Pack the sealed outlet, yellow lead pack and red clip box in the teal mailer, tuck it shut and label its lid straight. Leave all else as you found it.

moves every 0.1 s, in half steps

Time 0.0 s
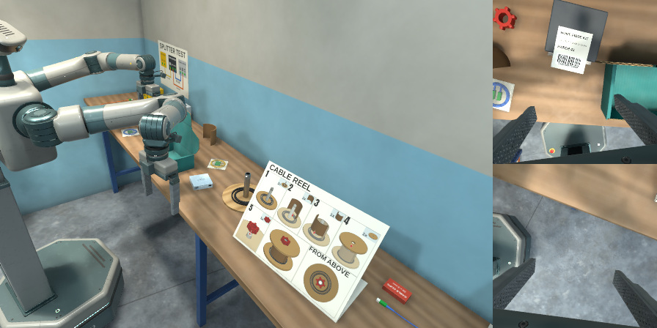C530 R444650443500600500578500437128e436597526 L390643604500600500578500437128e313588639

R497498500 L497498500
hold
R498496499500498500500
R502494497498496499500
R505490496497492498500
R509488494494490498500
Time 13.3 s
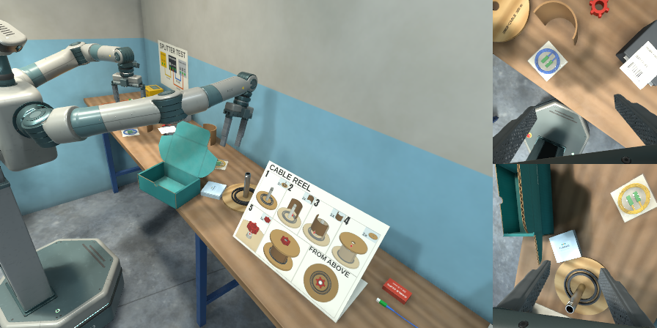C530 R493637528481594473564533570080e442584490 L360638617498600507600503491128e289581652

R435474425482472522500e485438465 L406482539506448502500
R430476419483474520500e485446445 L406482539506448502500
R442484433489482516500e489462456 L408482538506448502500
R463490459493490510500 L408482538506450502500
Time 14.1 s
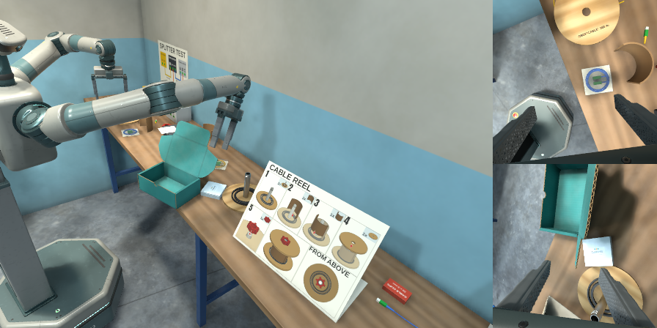C530 R483634516475589462549546574080e440574481 L331633630492599510588503547128e261572658

L406482537506450502500
L408482538506450502500
L408484538506450502500
L410482537506450502500e418494499
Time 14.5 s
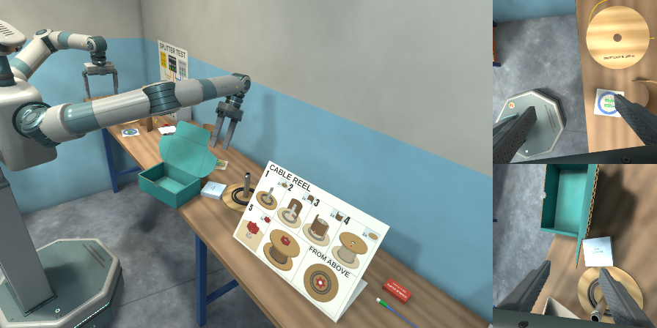C530 R483634516475589462549546574080e440574481 L317630636488599511572501569128e247571659

L433488526504464501500
L461492514
L482496505502492501500
L494498501
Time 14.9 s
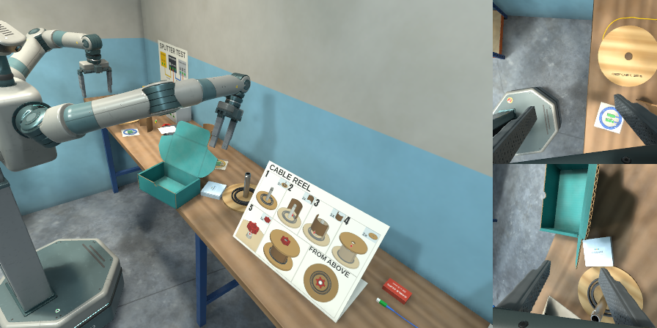C530 R483633516475589462549546574080e440574481 L310629638487599511563500578128e239570658

hold
hold
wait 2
R497496500 L496498499
R500496500 L494496498
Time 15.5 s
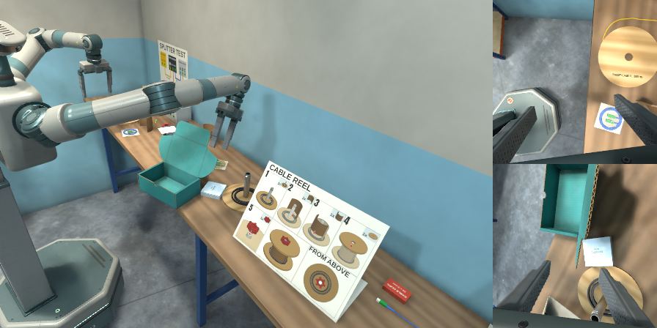C530 R483633516475589462549546574080e440574481 L310629638486598511563500578128e239570658

hold
hold
hold
hold
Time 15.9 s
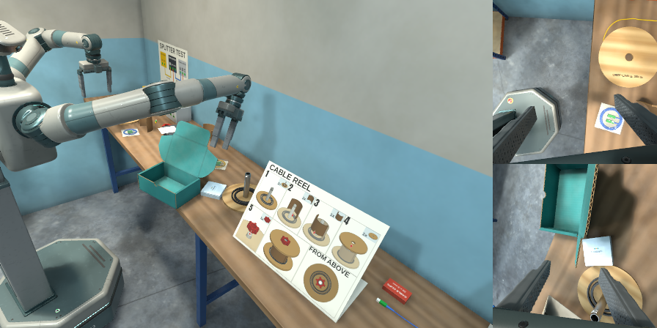C530 R484633516475589462549546574080e440574481 L310629638486598511563500578128e239570658

R468506514500500500460 L497500500
R439514528500500500460
R415520541500498500473e497494480
R406520544
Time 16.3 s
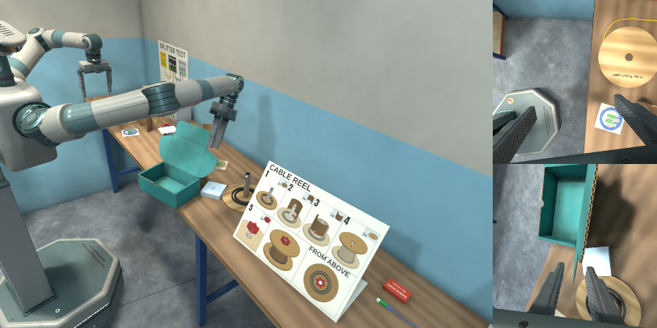C530 R475636520475589461549546574035e439574479 L310629638486598511563500578128e239570658

R402522546
R402524546
R402524546e499496504
R407522545
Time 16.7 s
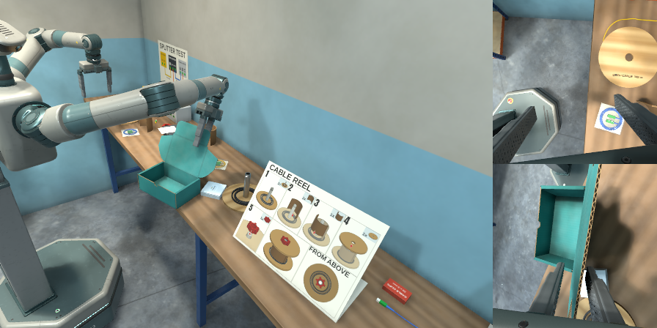C530 R460640527476589461548546574035e439573477 L310629638486598511563500578128e239570658

R431514532
hold
hold
hold
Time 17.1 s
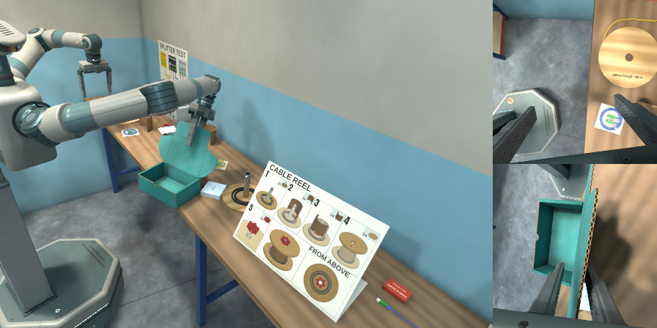C530 R454641530475589461548546574035e439572477 L310629638486598511563500578128e239570658

R496498499500498500500
hold
hold
R497498500500500500465
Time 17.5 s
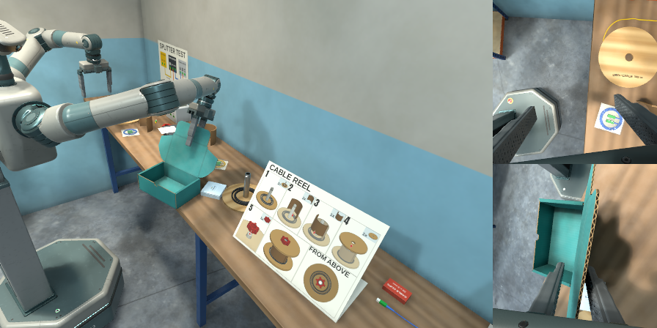C530 R454641530476589461548546575035e439572477 L310629638486598511563500578128e239570658

R499498502
R497500508500502500500
R495498518500504500500
R492498536500506500500
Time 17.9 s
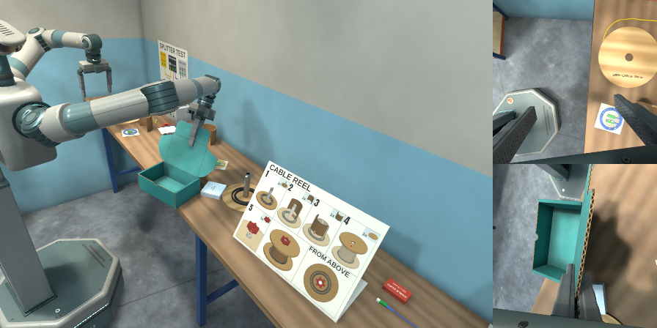C530 R453642532475589461549546574003e439572478 L310629638486598511563500578128e239570658

R488496552500510500500
R483494569505512496500
R475492580510516492500e494486550
R468488590516518487500e491480540
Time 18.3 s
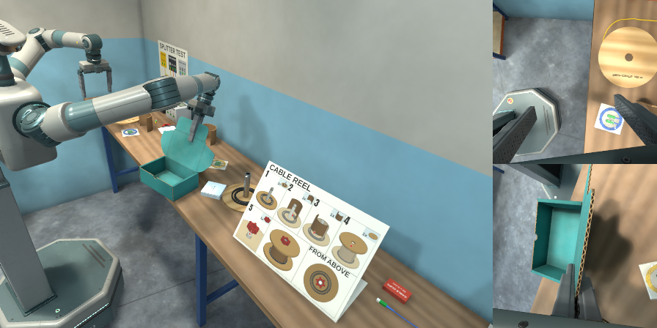C530 R451641543474590466555543572003e439571485 L310629638486598511563500578128e239570658

R461488594521520483500e491478530
R455486598524522480500e489476522
R452488596526522477500
R448488591528522473500e495488504
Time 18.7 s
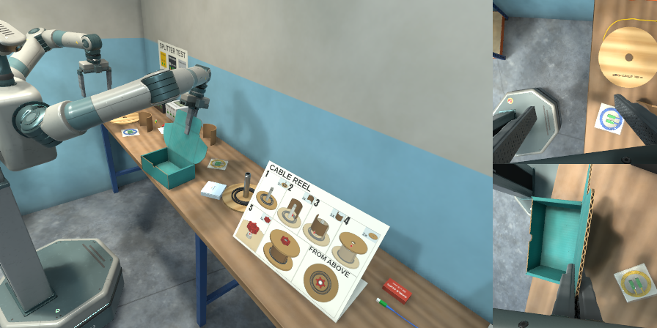C530 R444640558482596480567527569003e437567489 L310629638486598511563500578128e239570658

R446488584531520470500e497492493
R445490569530518467500
R446494553531514466500
R447496531532510464500
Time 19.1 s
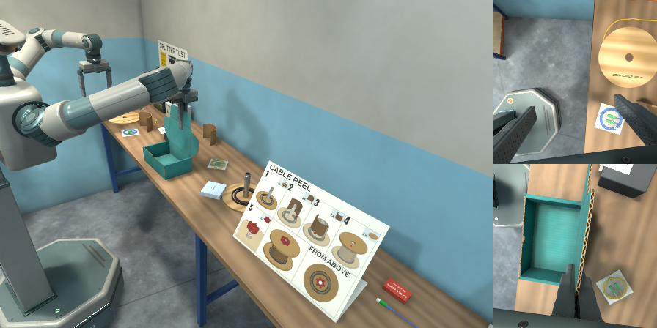C530 R436638569498600497576503565003e436565486 L310629638486598511563500578128e239570658

R450500512534506463500
R453504494534504463500 L498498499
R460506484529502466500e492490445
R480502491513500485500
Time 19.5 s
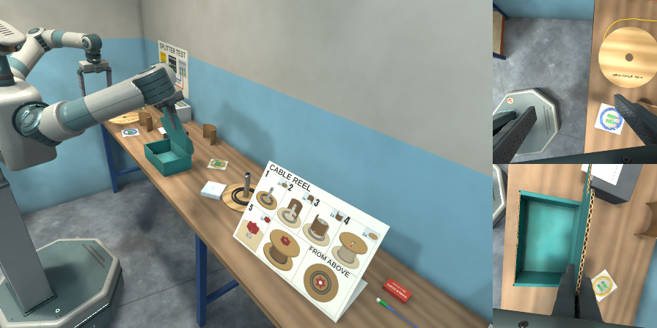C530 R429639569519597515575476561003e435563477 L310629638486598511563500578128e239570658

R502496504495500507500
R522494518481500523500
R529494525475500532500
R530494526475500532500
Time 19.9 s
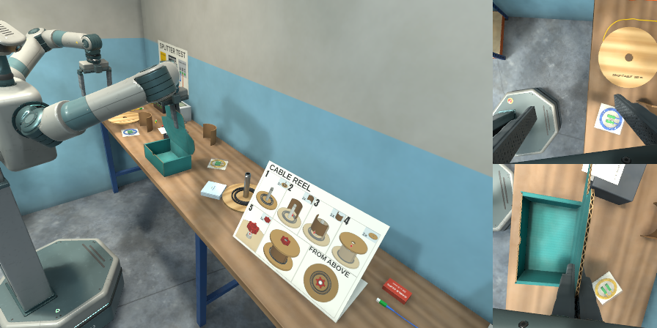C530 R432639571507600505577491563003e435563482 L310629639486598511563500578128e239570658

R527496521478500528500
R517496514486500520500
hold
hold
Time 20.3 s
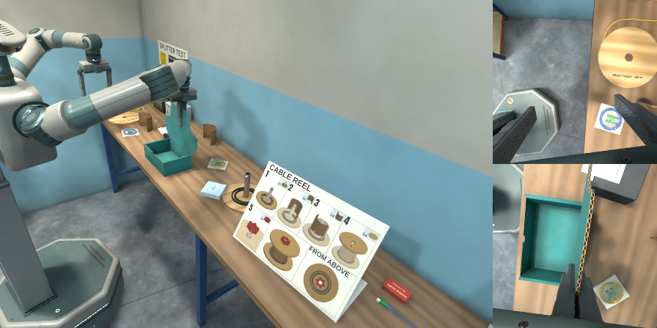C530 R435639574496600497578505563003e436564490 L310629639486598511563500578128e239570658

hold
hold
hold
hold
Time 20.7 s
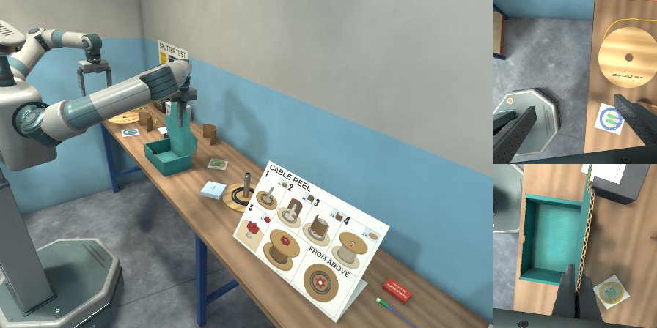C530 R435638574496600497578505563003e436564490 L310629638486598511563500578128e239570658

hold
R500500500
R500500500500500500500
hold
hold
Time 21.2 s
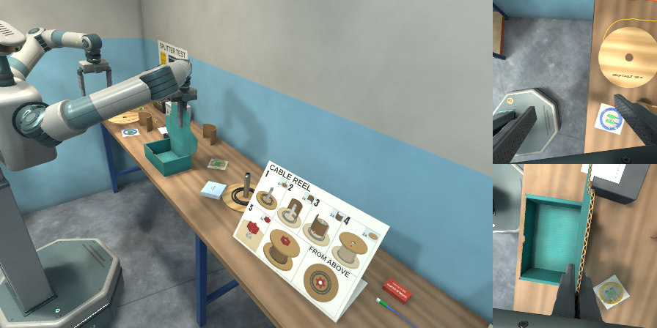C530 R435639574496600497578505563003e436565491 L310629638486598511563500578128e239570658

hold
R500498497500500500540
R500498497500500500540
R500498497500500500540
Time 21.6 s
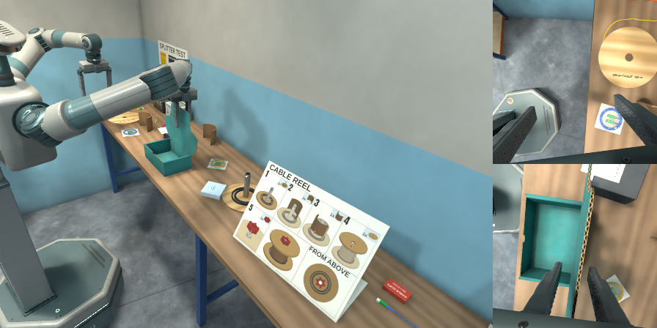C530 R436639574496600496578505563056e436565491 L310629638486598511563500578128e239570658

R498498499500500500540
R497498498500500500540
R497498498500500500531
hold
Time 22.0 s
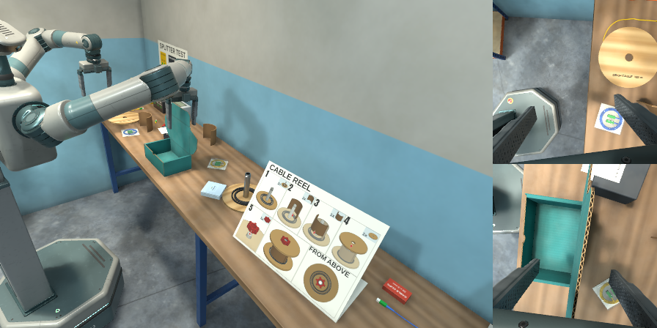C530 R435639574496600496578506563115e436565491 L310629638486598511563500578128e239570658

R498498499
R513490482e499496487
R539472452e502498460
R562458422e502502431
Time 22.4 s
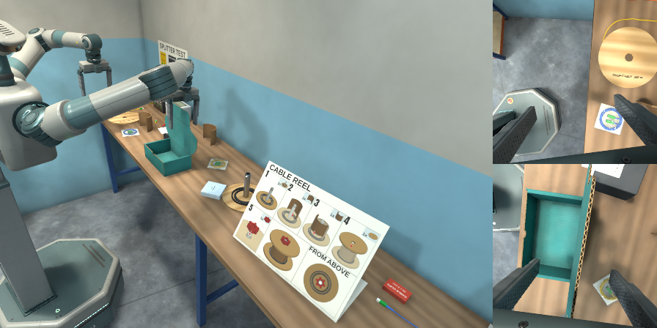C530 R439637570496600496578505563115e436564489 L310629639486598511563500578128e239570658

R577452400e504510415
R584460390e503516412
R586472387e504524415
R585492389500496500500e504532417
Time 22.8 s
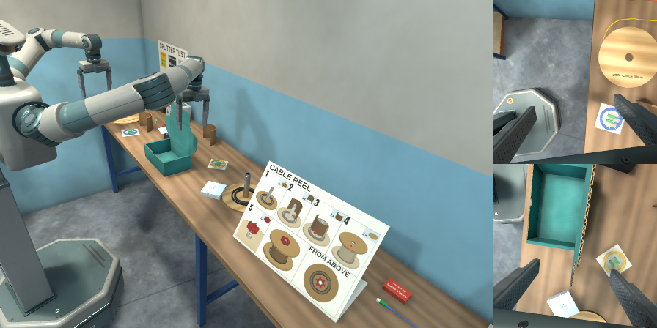C530 R452631553496600497578505563115e436566474 L310629638486598511563500578128e239570658

R580512390501490498500e505542420
R573536392500478497500e504550422
R564558398501468496500e504558425
R558572404502458497500e503562429
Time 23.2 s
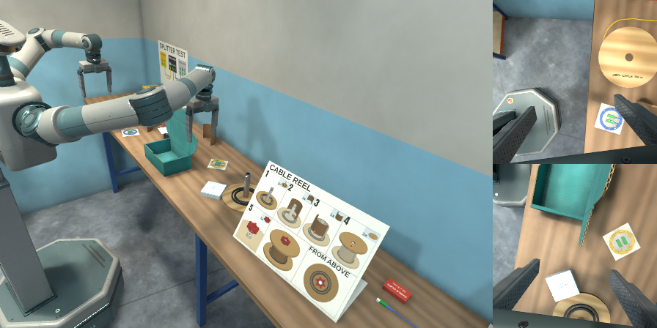C530 R465637537497600498569504572115e437574460 L310629638486598511563500578128e239570658

R554580409502454497500e502574431
R552584409502452497500e502580435
R552586409502450497500
R552586409503450495500
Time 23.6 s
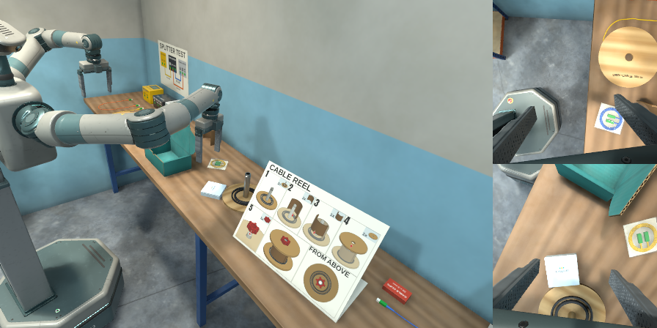C530 R474651523498600499548502588115e437586449 L310629638486598511563500578128e239570658

R552586409503450495500
R542570422502460497500
R526544450501474498500
hold
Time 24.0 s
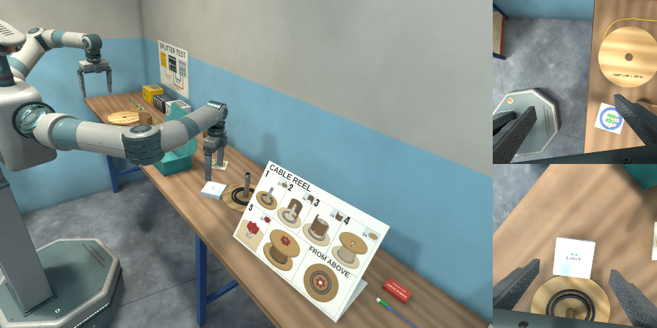C530 R480661512499600500529500596115e435595440 L310629638486598511563500578128e239570658

hold
R498500499
hold
hold
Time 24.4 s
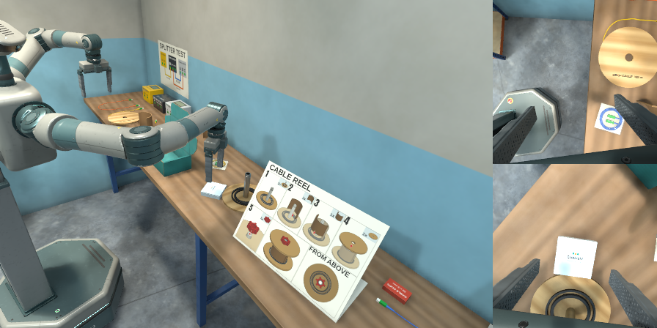C530 R481662511500600500528500596115e435596439 L310629638486598511563500578128e239570658

R496532499
R496566499
R496594499
R497602498501502498500
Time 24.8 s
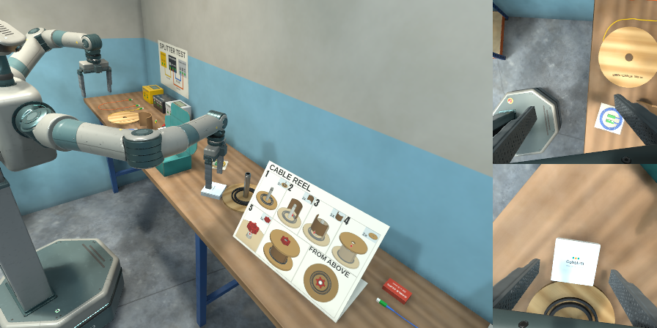C530 R480672511499600500528500596115e436598439 L310629638486598511563500578128e239570658

R497592498
R496572499
R497544500501500498500
hold
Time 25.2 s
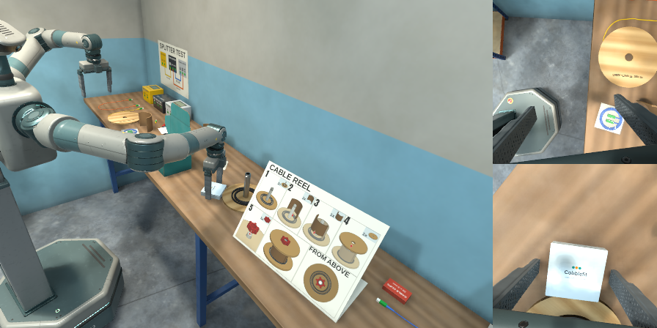C530 R480684511500600500528500596115e436601440 L310629638486598511563500578128e239570658

hold
hold
hold
R497498498500500500460
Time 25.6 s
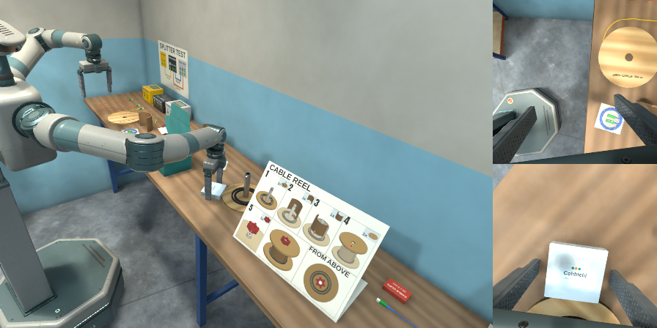C530 R480684511500600500528500596110e436601440 L310629638486598511563500578128e239570658

R498498499500500500460
R497498500500500500460
R497498500500500500490
R496490499500500500490
R489456502500502500490
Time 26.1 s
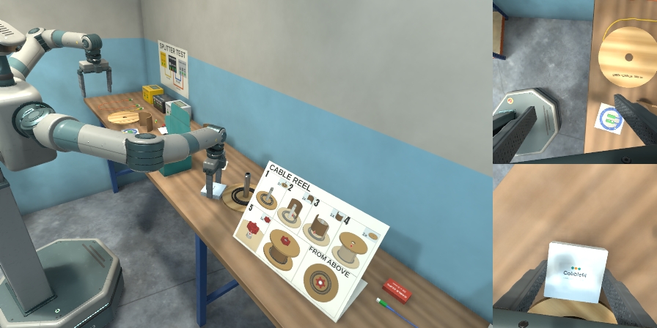C530 R480684511500600500528500596085e436601440 L310629638486598511563500578128e239570658

R479420505500506500500
R467412509500520500500
R455426512498534499500
R444448514498544499500
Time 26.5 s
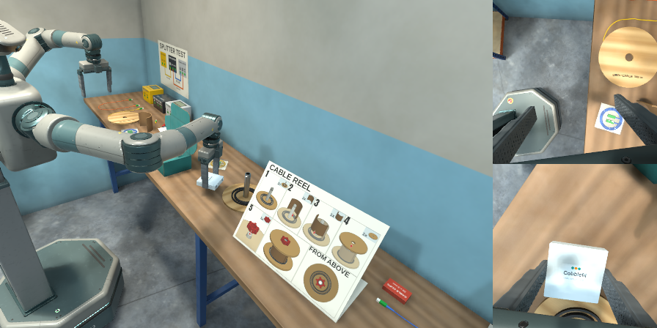C530 R475672513501600500539499592085e435600437 L310629638486598511563500578128e239570658

R437462517500548500500
R433468519502550501500
R429470518500550503500
R429470518500550503500
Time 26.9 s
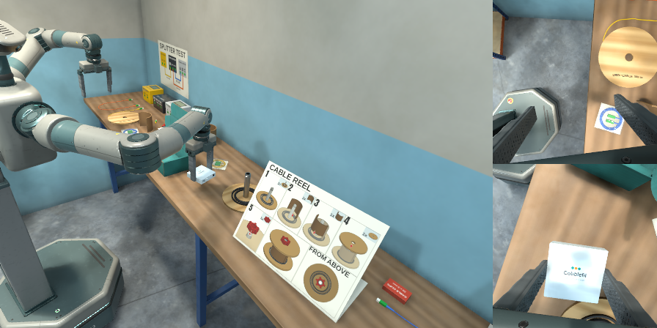C530 R465667515501600500563499578085e434600436 L310629638486598511563500578128e239570658

R429470518499550502500
R429470521500552500500e501484506
R431470522500552500500
R433472526500552500500
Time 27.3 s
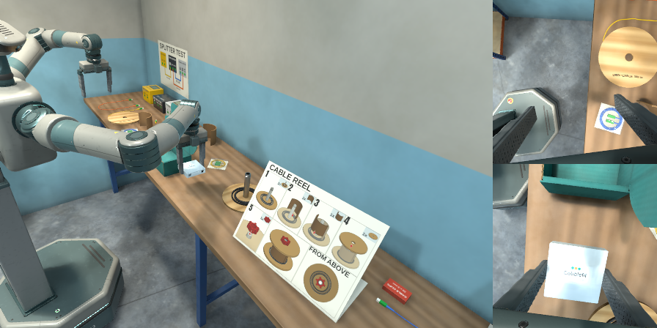C530 R454663519501600500582499557085e434598436 L310629638486598511563500578128e239570658

R434474527500550503500
R437478531500550503500
R440478534502550501500
R442480537500552500500
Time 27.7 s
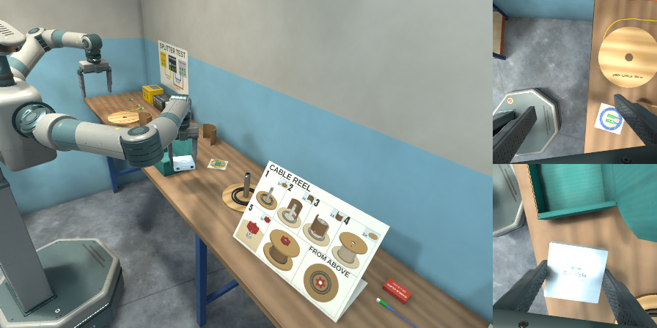C530 R445659524501600500595499532085e435596438 L310629638486598511563500578128e239570658

R444482539500552500500
R447484544500552500500e514466546
R448486546502550501500e513464548
R450488550502550501500
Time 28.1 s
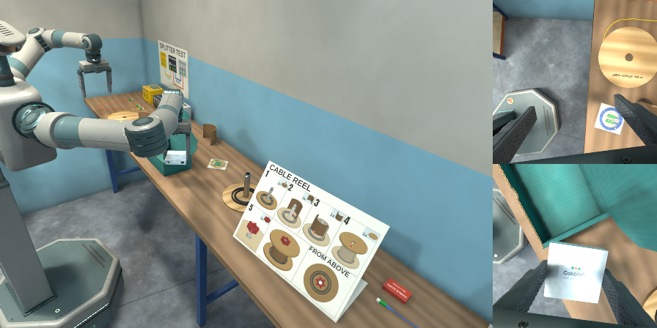C530 R437657530501600500600499504085e437591444 L310629638486598511563500578128e239570658

R453490553502550501500
R455490557500552500500
R457492561500552500500
R460494565500552500500
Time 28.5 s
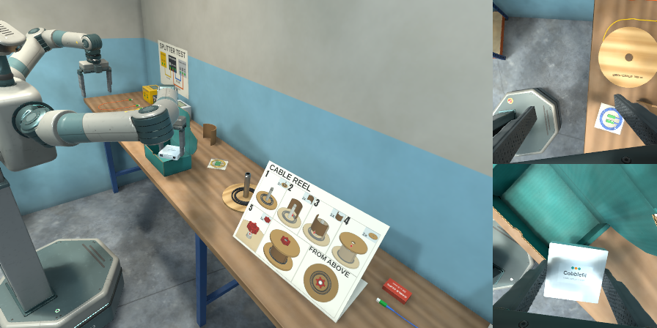C530 R430656539501600500597499476085e439586454 L310629638486598511563500578128e239570658

R461496566502550501500
R465498568502550501500e509468577
R465500568502550501500e506466578
R465500568502550501500
